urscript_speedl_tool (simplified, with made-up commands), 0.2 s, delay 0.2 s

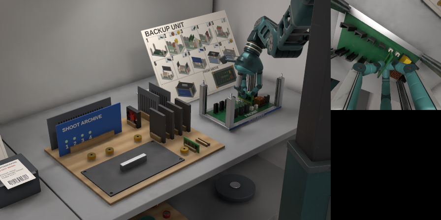R 284 752 1561, -1 100 1, 77 0 64, 0, tips 0 -11 150, 6 3 148, -6 3 148. Base. Camera 816, 0 46 89, 100 1 0

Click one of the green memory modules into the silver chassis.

speedl(in_tool([-0.002, 0.000, 0.011, 0.02, 0.21, 0.03]), a=5)
rq_move(220)
set_thumb([0.000, 0.000, 0.000])
set_index([0.000, 0.000, 0.000])
set_middle([0.000, 0.000, 0.000])
set_base([0.000, 0.000, 0.00])
